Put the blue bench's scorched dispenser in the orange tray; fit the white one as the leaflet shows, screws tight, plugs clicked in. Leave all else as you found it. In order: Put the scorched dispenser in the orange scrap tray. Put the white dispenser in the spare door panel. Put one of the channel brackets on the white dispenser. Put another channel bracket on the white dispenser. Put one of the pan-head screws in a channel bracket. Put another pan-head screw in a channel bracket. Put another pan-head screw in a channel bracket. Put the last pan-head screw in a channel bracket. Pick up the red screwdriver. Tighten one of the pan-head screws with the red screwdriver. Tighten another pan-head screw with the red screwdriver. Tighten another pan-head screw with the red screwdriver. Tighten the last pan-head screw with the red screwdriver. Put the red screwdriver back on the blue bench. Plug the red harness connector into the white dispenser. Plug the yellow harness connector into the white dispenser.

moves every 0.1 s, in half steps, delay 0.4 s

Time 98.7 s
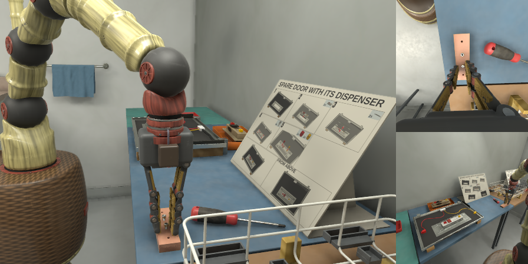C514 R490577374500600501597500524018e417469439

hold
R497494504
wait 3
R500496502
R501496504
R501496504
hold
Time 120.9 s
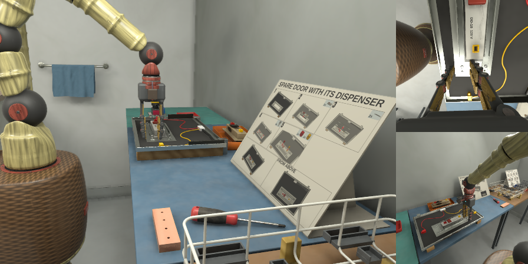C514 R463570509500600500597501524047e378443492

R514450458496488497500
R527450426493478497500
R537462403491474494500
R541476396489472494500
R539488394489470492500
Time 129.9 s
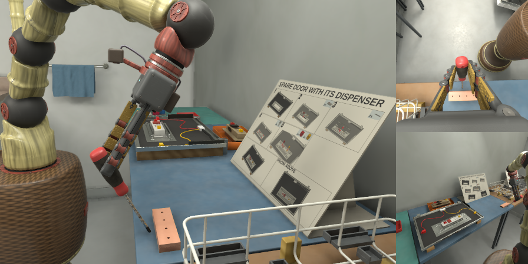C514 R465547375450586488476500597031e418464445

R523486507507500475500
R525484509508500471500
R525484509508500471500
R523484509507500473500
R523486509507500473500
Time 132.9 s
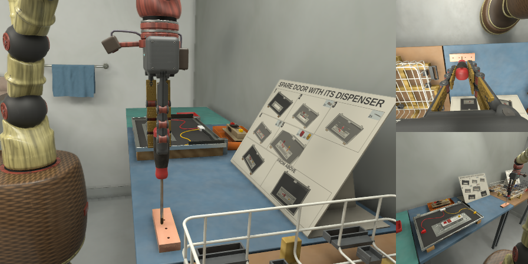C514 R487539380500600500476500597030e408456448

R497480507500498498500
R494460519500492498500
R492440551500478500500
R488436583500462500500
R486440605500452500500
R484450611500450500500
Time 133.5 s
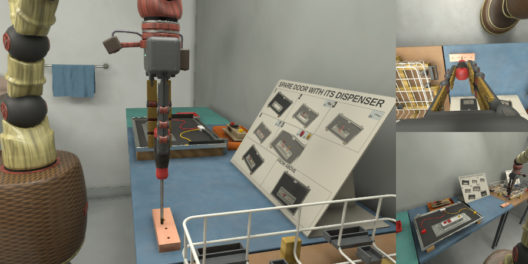C514 R487538380500600500476500597030e409456448

R484468613500450500500
R486484613502448500500
R485492617502446500500
R485492617502446500500
R483492619502446500500
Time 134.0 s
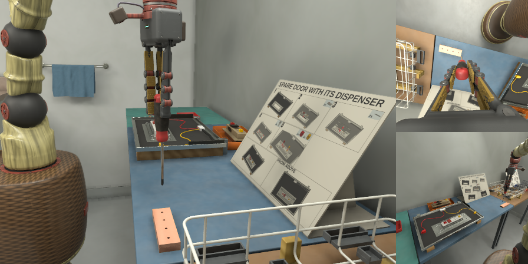C514 R485525401500600499446501584030e400447462

R483492619502446502500
R485492619502446502500
R485492617502446500500
R485494617502446500500
R483492619502448500500
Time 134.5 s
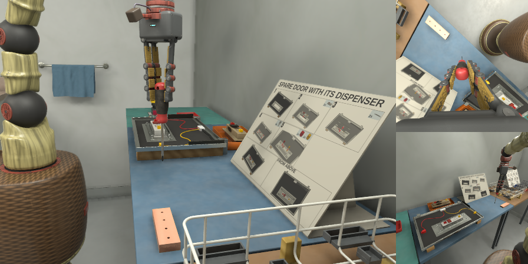C514 R481523430501600499414501551030e388442476

R485492619502448500500
R485494617502446500500
R485494617502446500500
R485494617502446500500
R485492617504446501500
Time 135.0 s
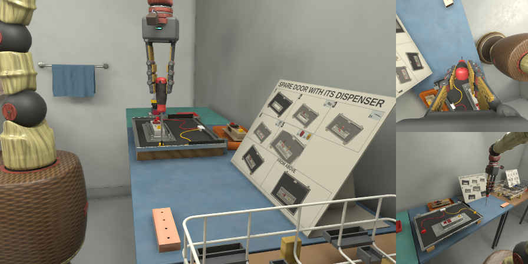C514 R478522460500600499400500506030e377439485

R486494615504446501500
R488494616502446500500
R487494618502446500500
R485494617502446500500
R486494615504448501500
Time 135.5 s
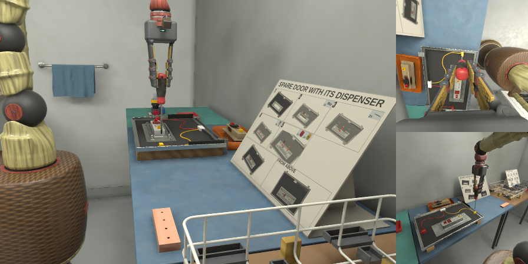C514 R474521490500600499409500459030e370438489

R486494615504448501500
R486494615502446500500
R485492617502446500500
R485492617502446500500
R488494616502446500500
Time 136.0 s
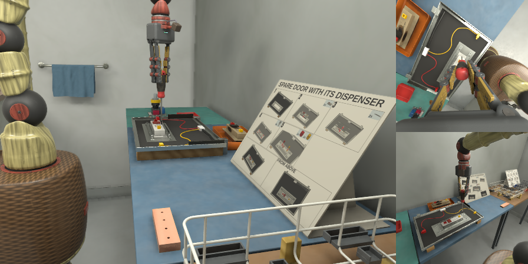C514 R471520520500600499438499422030e371438492

R488496614502448500500
R488502602504454501500
R490508584504460501500
R493506547502476500500
R497500518
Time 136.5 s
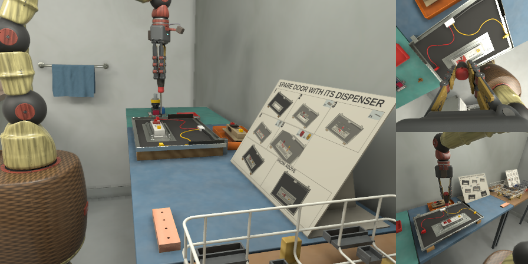C514 R467519550500600499481499402030e377439498

hold
hold
R500496498
hold
R500496498
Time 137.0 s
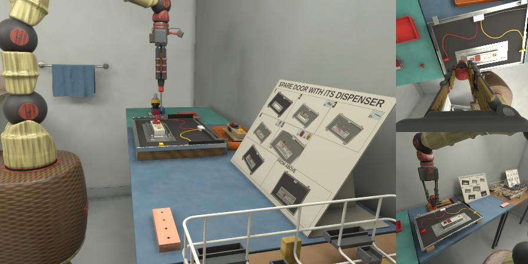C514 R465521568500600499508499400030e382441505

R501494496
hold
hold
hold
hold
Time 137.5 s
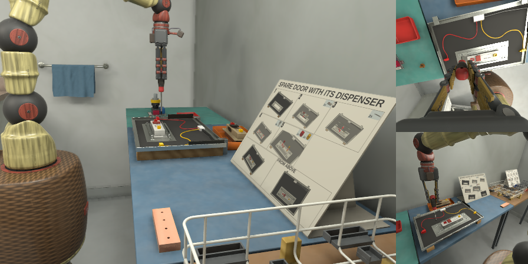C514 R465521568500600500508500400030e382441505

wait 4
R497510495
R497522495
R497528495
R499520496
R498516498
R496512497
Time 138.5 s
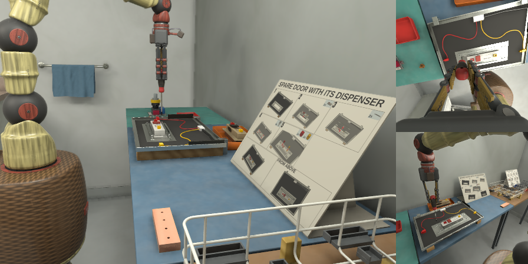C514 R465522567500600500508500400030e382441505

R496510497
R498506498
R498506498
R498506498502508500500
R498506498502546500500
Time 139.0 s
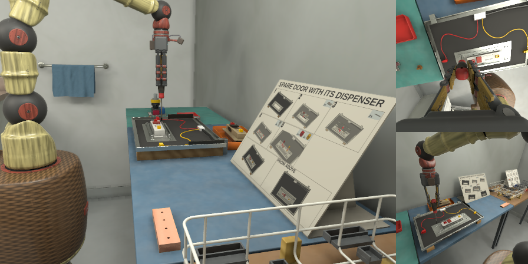C514 R465528567500600500508500400030e383441505

R498506498500590500500
R496506499500616500500
R496506497500622500500
R496506497502622498500
R496506497502622500500
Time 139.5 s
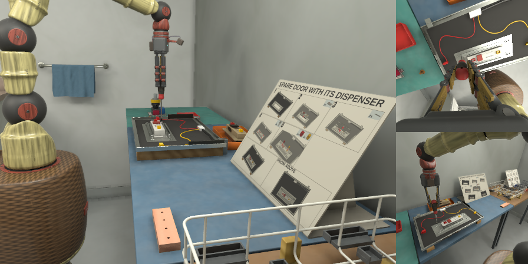C514 R465529567500600500487500401030e383441505

R496508499502622500500
R498508502500622500500
R498508502502622500500
R498508500502622498500
R498508500502622498500
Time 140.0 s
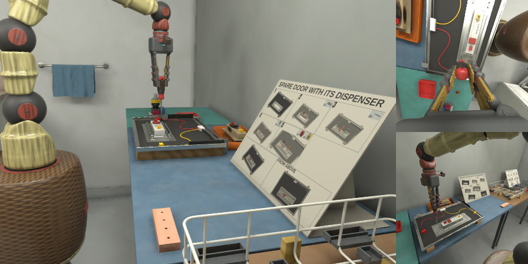C514 R465529567500600500407500462030e383441505

R496502499502624500500
R496502499502622500500
R498502500502622500500
R498502500502622500500
R498502500502622500500
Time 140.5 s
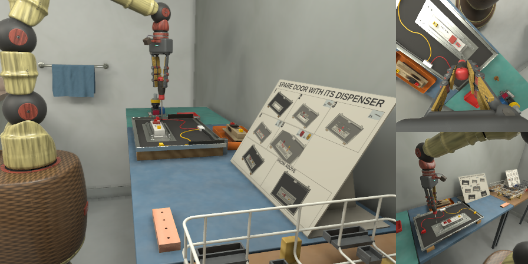C514 R465529568500600499423500563030e383442505

R498502498502622498500
R498502498502622498500
R500502498502622500500
R500502498502622500500
R500502498500622500500
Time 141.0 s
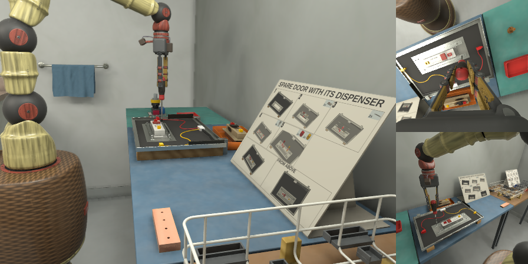C514 R465530568500600499518501598030e383442506

R499502496500622498500
R499502496500622498500
R499500496500614498500
R499494496500574500500
R499490496500524500500
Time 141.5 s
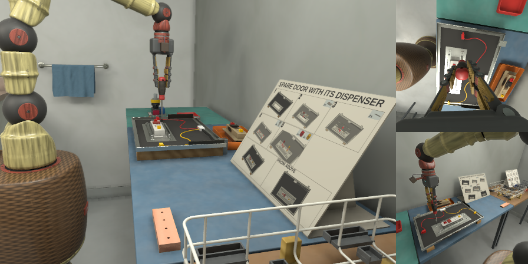C514 R466530568499600500595501531030e384442506

R498488498500460500500
R496490497500410498500
R496494499500384498500
R496496499500380500500
R498496500500380500500
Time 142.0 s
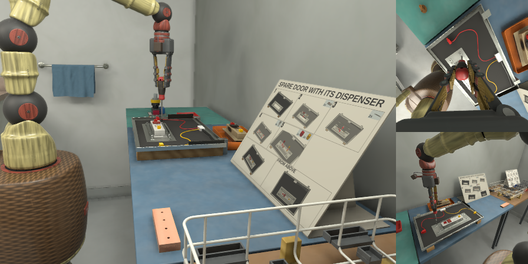C514 R466529568499600500596501471030e384442505

R498496498500380500500
R496496497500378500500
R494494497500378500500
R496496497500378500500
R496496497500380500500
